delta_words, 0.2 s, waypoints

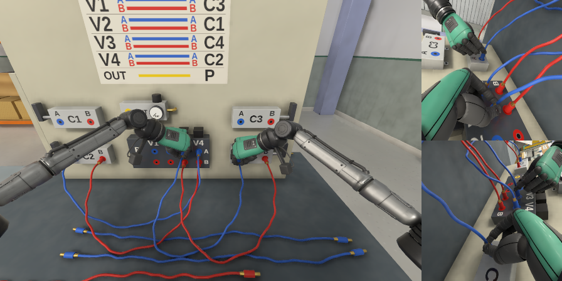R 106 365 537, -1 83 56, -100 0 -1, 0, tips 17 40 124, 17 57 126, 6 44 69, -10 40 61, -21 40 56. L -100 335 535, 1 83 55, -100 0 1, 0, tips 17 -37 124, 17 -53 126, 6 -44 69, -10 -40 61, -21 -40 55. Base. Head 0 22. Camera 502, 0 46 89, 100 0 0

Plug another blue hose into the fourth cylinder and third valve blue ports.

R right 3 up 1 away 6 tipaway 1 open 1t503536480i507465479m500500498r500500498l500500498 L left 4 down 5 away 17 ccw 1t503464481i508538477m500500498r500500498l500500499 B500500500
